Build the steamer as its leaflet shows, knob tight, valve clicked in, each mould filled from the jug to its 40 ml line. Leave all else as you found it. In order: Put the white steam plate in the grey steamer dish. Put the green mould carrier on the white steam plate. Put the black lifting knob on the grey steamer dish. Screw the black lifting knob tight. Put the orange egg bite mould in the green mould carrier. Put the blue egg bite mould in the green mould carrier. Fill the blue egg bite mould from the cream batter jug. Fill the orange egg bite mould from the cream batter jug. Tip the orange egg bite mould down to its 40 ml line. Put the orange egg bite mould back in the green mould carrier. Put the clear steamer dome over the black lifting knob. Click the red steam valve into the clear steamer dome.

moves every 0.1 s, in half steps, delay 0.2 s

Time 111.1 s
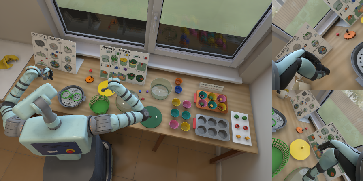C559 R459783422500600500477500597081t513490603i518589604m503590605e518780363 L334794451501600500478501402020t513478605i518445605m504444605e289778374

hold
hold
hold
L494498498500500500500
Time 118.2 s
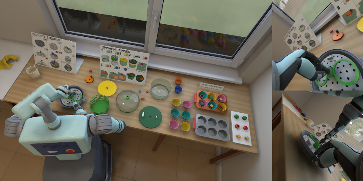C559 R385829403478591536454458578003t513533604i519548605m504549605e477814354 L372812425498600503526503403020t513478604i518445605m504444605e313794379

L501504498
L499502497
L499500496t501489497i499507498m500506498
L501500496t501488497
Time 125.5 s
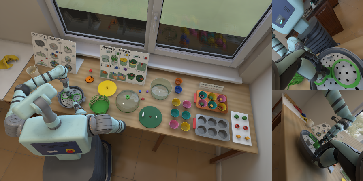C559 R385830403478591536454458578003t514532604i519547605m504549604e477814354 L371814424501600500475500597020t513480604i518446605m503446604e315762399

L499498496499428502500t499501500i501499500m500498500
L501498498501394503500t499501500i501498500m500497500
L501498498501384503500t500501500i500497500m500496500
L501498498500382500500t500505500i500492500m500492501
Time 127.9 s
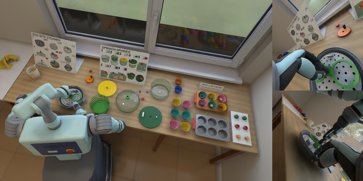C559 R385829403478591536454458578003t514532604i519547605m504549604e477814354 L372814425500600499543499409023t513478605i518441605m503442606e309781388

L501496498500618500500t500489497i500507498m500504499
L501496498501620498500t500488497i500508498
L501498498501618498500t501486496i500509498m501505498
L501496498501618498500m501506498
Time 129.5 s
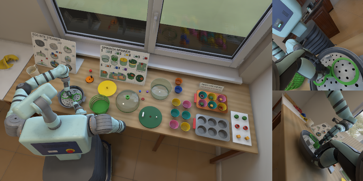C559 R385829403478591536454458578003t514532604i519547605m504548604e477814354 L372814425501600500489501599021t514478604i518444605m504444605e319760401

L497498497500410500500t499501500i500498500m500497500
L497498497500392500500t500501500i500497500m500497500
L497498497500388500500t500504499i500494500m500494500
L499498497500386500500t500506499i500494500m500494500
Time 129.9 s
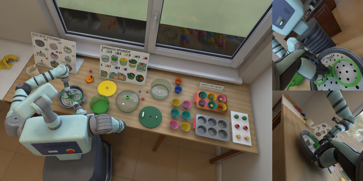C559 R385829403478591536454458578003t514532604i519547605m504549604e477814354 L372814425500600500459500591025t513481605i518442605m504442605e313762398

L499498497500386500500t500505500
Ri497486493m500496499 L501498498502386501500t500502500
L501498498502386501500
L501496498501388498500e463498466
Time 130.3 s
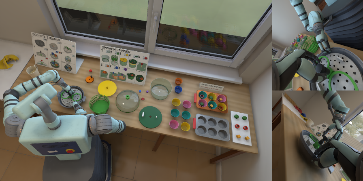C559 R385829403478591536454458578003t514532604i519547605m504549604e477814354 L372814425500600500404500529037t513486604i518436605m504436605e295765388

Ri502487494 L501496496501388498500
L503496497502388501500
L503496499502386501500
L502496501502386501500
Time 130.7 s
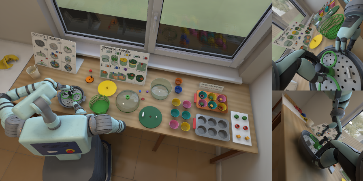C559 R384829403478591536454458578003t512532604i515547604m504549605e477814354 L371814424499600499416499446038t513486604i518435605m504435605e286765381

Rt504522490i499486493 L501496503504386501500t500497500i499502500m500502500
L500496500504384501500t500495500i499504500m500505500
L500494500503394503500i500504500
Ri496485493 L502492501503436503500t500496500i500504500m500505500
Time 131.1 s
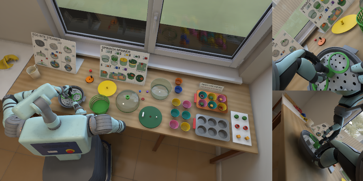C559 R385830403479591536454458578003t513532604i519547604m504549605e477814354 L372815425501600498486498401037t513486604i518436605m504436605e295773384

L503494499503478503500t500497500i500504500m500505500
Lt500497500i500504500m500505500
Ri502487494 Lt500497500i500504500m500505500
Lt500497500i500499500m499500500
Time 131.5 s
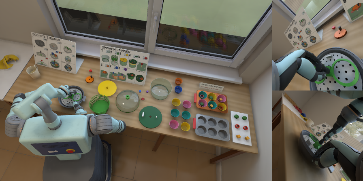C559 R385830403478591536454458578003t513533603i515548604m504549605e477814354 L372814425501600500536500407026t513481604i518441605m504442605e307778389

L501498498499508502500t500501500i500501500m500501500
Ri499486494m500495497 L501498496498548499500t500495499i500504499m500503499
L501498496498592499500t501489497i500509498m501505498
L499498496500614500500t501485496i499511497m500506498
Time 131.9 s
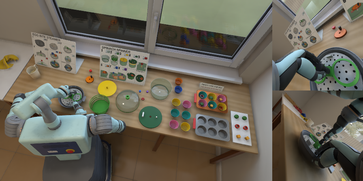C559 R385830403478591536454458578003t513533603i518548604m504549605e477814354 L372814425500600500534500406024t513479604i518441605m503444605e307778389

L501498498503620499500
L501498496501618498500i499512497m500506498
L501498496499618497500
L501498498499618497500
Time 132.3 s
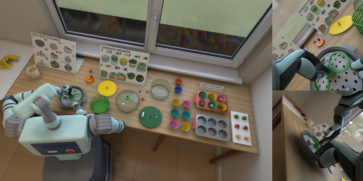C559 R384830403478591536454458578003t513533604i517547604m504549604e477814354 L372814425499600500458499409020t513477604i517442605m503445605e291772381

L501496498499616497500i500511497
L501496498500616500500
L503498497500618500500
L503498497501618498500
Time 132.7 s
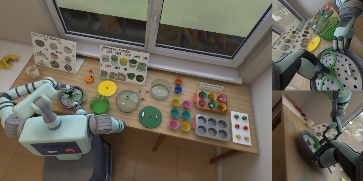C559 R385830403478591536454458578003t513533604i517547604m504549604e477814354 L372814425499600500403499476020t513477604i517443605m503445605e288763383

L501496496501618498500
L502496494500618500500
L502496494499618502500
L501498496501618503500t501485496m501504499
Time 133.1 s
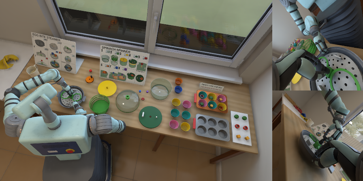C559 R385830403478591536454458578003t513533604i517547604m504549604e477814354 L371814425501600500420500560020t513478604i517444605m503446605e301763393

L501498496501610503500t500488497i500507498m501503499
L501496496501568503500t500496499i500502499m500501499
L501496496501514503500t500501500i500499500m499500500
L499498497501452503500i500499500m499498500
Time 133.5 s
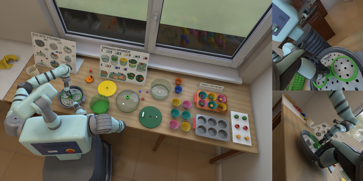C559 R385830403478591536454458578003t513533604i517547604m504549604e477814354 L372814425501600500494500600020t513479604i518444605m503446605e320759401

L497498497502406501500t499501500i500498500m500497500
L497498497500388500500t500502500i500497500m500497500
L499498497500382500500t500505500i500494500m500493500
L501498498500382500500t500506500m500492500
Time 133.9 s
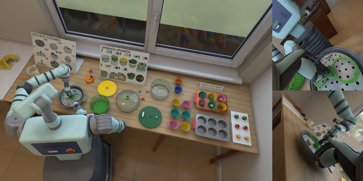C559 R385829403478591536454458578003t513533604i517547604m504549604e477814354 L372814425500600500468500595025t513481604i518442605m502445605e315761399

L501498498501382498500t500504500i500496500m501494500
L498496499503382499500t500501500
L498496499502382501500
L501496498501384498500m500499500
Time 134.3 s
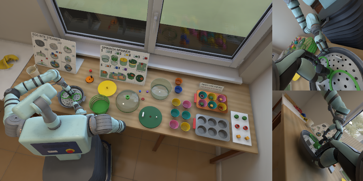C559 R385829403478591536454458578003t513533604i517547604m504549604e477814354 L372815425499600500406499535037t513487604i518437605m503437605e296764389

L504496495501388498500
L504496495501388498500e498528487
L504496499503384499500
L502496501504382499500
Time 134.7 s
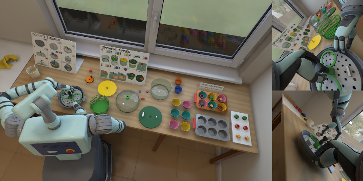C559 R384829403478591536454458578003t513533604i517547604m504549604e477814354 L371815425498600499413498451038t513486604i518436605m503436605e287762382

L502494501504382501500t500498500i500501500m500502500
L503496499502382501500t500495500i500504500m500504500
L501496498502388501500t500495500m500504500
L503494499503430503500t500495500i500504500m500504500
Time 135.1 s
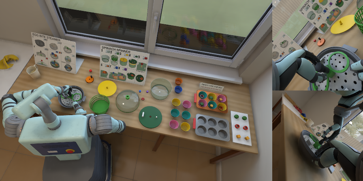C559 R384829403478591536454458578003t513533604i517547604m504549604e477814354 L371815425500600499483499401037t513486604i518436605m503436605e295772385

L503494499503476503500t500496500i500504500m500504500
L499496497501496503500t500496500i500504500m500504500
Lt500496500i500504500m500504500
Lt500501500i500499500m500504500
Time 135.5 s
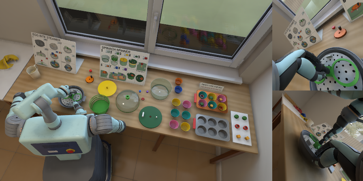C559 R385830403478591536454458578003t513533604i517547604m504549604e477814354 L372814425500600500536500407026t513480604i518441605m503441605e307776390

Rt503521490i500487495 L503498499500506500500m500504500
L501498496498542499500t500497499i500502500m500499500
L499498496498586499500t500490498i500506499m500501499e431482468
L499498496500608500500t501489498i500507499m500502499
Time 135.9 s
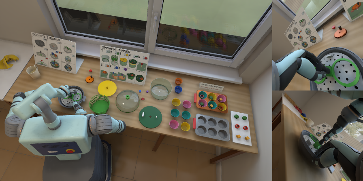C559 R385830403478591536454458578003t513533604i518547604m504549604e477814354 L372814425499600500534500406024t513480605i518441605m503445605e307776390

L501498496501614498500t500490498i500508498m500503499
L501498496501616498500t501489498i499509498m501504499
L501498496501616498500t501488497i499510498
L501498498498614499500t502487496i499511497m501505498
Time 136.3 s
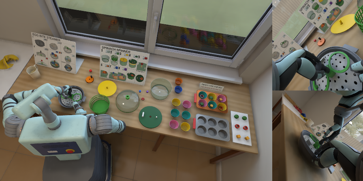C559 R385830403478591536454458578003t513533604i519547605m504549604e477814354 L372815425499600499462499407021t513477604i518442605m503444605e291770383

L501496498498612499500t502486496i500512497m500506498
L503496499501612498500
L503498499501614498500i500511497
L501496496498616499500
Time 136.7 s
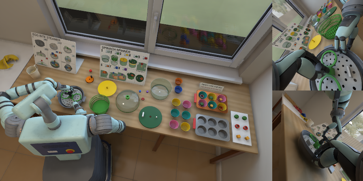C559 R385830403478591536454458578003t514532604i519547605m504549604e477814354 L371815425498600500405498469020t512477604i518442605m503444605e287760383

L501496496498616499500
L503498497500614500500
L502496494502614501500
L502496494502614501500
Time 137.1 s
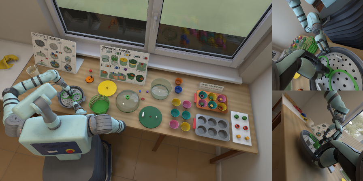C559 R385830403478591536454458578003t514533604i519547605m504549604e477814354 L371815425500600500421500561020t513477604i518443605m503445605e304762395

L501498496499610502500t501487496i499508498m501503499
L501496498499570502500t500495499i500503499m500501500
L501496498501520503500t499500500i500499500m500499500
L499498496501460503500t500501500i500499500m500499500
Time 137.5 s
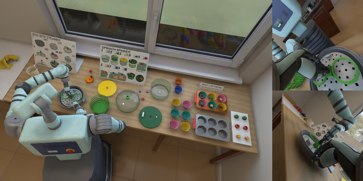C559 R385829403478591536454458578003t514533604i519547605m504549604e477814354 L371815425502600500482501598020t513478604i518443605m503446605e317759401

L497498495501410503500t500502500i500498500m500498500
L497498497501388503500t500502500i500498500m500497500
L499498497500384500500t500504500i500495500m500494500
L501498498501382498500t500506500i500495500m500493500
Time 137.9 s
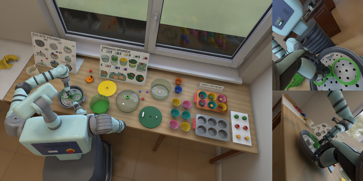C559 R385829403478591536454458578003t513533604i519547605m504549604e477814354 L372815425500600500460500592025t512480605i518442605m503444605e313760399

L501498498500382500500m500494500
L501496498500382500500t500502500
L500496500503382499500
L501498498503386499500
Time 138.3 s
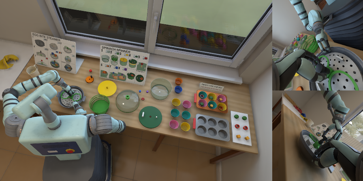C559 R385829403478591536454458578003t513533604i519547605m504549604e477814354 L372815425498600500404499527036t512486605i518436605m503437605e295763389

L503496497501388498500
L503496497501388498500
L503496499503384499500
L502494501504382501500
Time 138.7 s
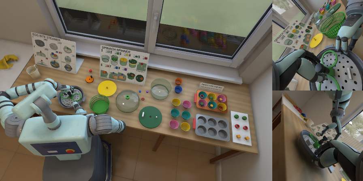C559 R385829403478591536454458578003t513533604i519547605m504549604e477814354 L371815425498600499417498444037t512486605i518436605m503435605e287760383

L502494501504382501500t500497500i499502500m500501500
L502496501502382501500t500493500i499505500m500505500
L500496500501386503500i500505500
L501494498503424503500t500494500i500505500m500505500
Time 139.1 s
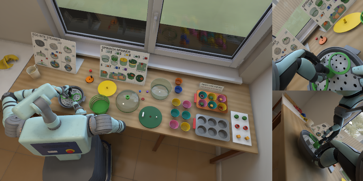C559 R385829403478591536454458578003t513533604i519547605m504549604e477814354 L371815425500600498491498400036t512485605i518436605m503436605e296769387

L503494499503472503500t500495500i500505500m500505500
Ri498486494m500495498 Lt501500500i500505500m500505500
Li500501500m500505500
L501496498499504502500m500505500
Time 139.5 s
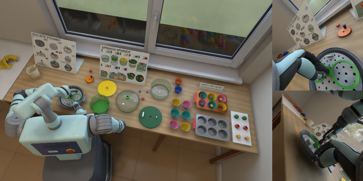C559 R385829403478591536454458578003t513533604i519547605m504549604e477814354 L372815425501600499546499411023t512479605i518443606m503443605e308772393

L501498496500540500500t501492499i500504499m501500500
L501498496500586500500t501486497i500508498m501501499
L499498496500610500500t500484496i500510497m501503498
L499498496500618500500t500484495i499511497m500505498e419462460
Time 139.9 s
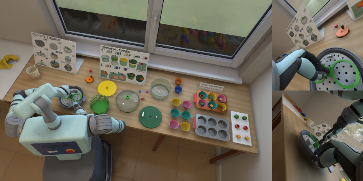C559 R385830403478591536454458578003t514533604i520547605m504549605e477814354 L372815425500600499534499406023t513480605i518444605m503445606e306773391

L501498496501620498500t501483495i499512497
L501498496501618498500t501484495m500506498
L499498496501616498500
L499496497499614497500
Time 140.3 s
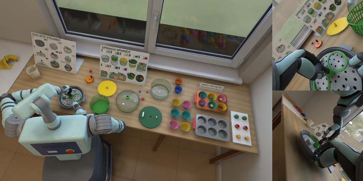C559 R384830403478591536454458578003t514532604i520547605m504549605e477814354 L372815425499600499451498413020t513477605i518444605m503444605e290767383

L498496499498612499500
L498498499498614499500
Rt503522490i496486493 L501498498498616499500
L501496498498618499500
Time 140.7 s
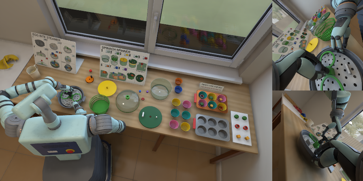C559 R385829403478591536454458578003t514532604i520547605m504549605e477814354 L371815424498600500402498481020t513477604i518444606m503444605e288758384

L501496498498618499500
Ri500487494 L501498498500618500500
L501496498500618500500
L501496498501616503500t500485496i499510497m500505498
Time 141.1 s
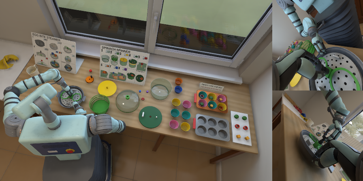C559 R384830403478591536454458578003t513533604i516547604m504549605e477814354 L371815425500600500423500564020t513478604i518444606m503444605e302760394

L501496498501582503500t500493499i500505499m500502500
Lt499500500i500499500m500499500
L499498496499472502500t499501500m500498500
L499498496500420500500t498501500i500498500m500497500
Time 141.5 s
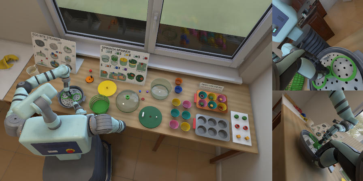C559 R385829403478591536454458578003t513533604i516547604m504549605e477814354 L371815425501600500492500600021t515479605i518444606m503445605e319758401

L499498496500394500500t499501500i500497500m500497500
L499498497500388500500t500503499i500496500m500496500
L501496498500386500500t500507499i500493500m500493500
L503496499501386498500t500505500e422498450
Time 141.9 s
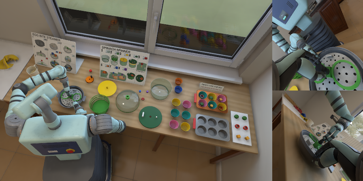C559 R385830403478591536454458578003t513533604i516547604m504549605e477814354 L371815424500600500446500584026t513481605i518442606m503442605e309760397

L503498499501386498500
L503498499501386498500m501499500
L503496499501388498500
L503496497501390498500e477500480
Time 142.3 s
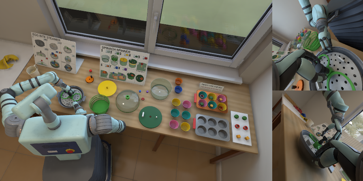C559 R385829403478591536454458578003t513533604i516547604m504549605e477813354 L371815425499600500401499514038t512486605i518435606m503435605e292760387

L503496497501390498500
L503496499502388501500
L502496501502386501500
L502496501503386499500t500498500i500502500
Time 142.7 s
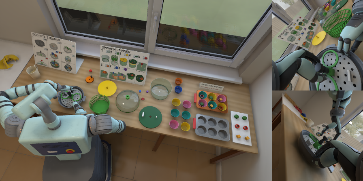C559 R385830403478591536454458578003t513533604i516547604m504549605e477814354 L371815424499600499424499435038t513487605i518435606m504435605e286760382

L502496501502386501500t500494500i500506500m500505500
L500496500501386503500i500507500
L501496498503418503500t500494500i500507500m500505500
L503494499503464505500t500495500i500507500m500505500
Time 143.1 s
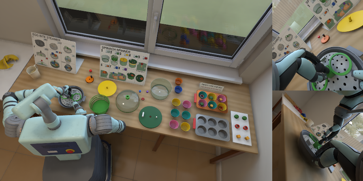C559 R385829403478591536454458578003t513533604i516547604m504549605e477814354 L371815425501600499511498401032t513483605i518439606m504438605e302771389

Lt500495500i500507500m500505500
Lt500500499i500502499m500505500
Lm500505500
L501498496500526500500m500505500
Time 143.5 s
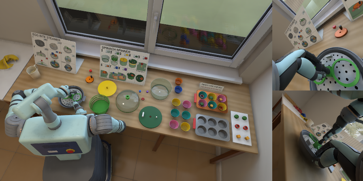C559 R385829403478591536454458578003t513533604i516547604m504549605e477814354 L371815425499600500537500407023t512480605i518444606m504443605e306771392

L501498496500568500500t501492499i499507499m500501499
L501498496500592500500t501483496i499513497m500503498e429480466
L502498494501600498500t502476493i499519494m500505497
L502498494499602497500t502475492i499520493m500507497
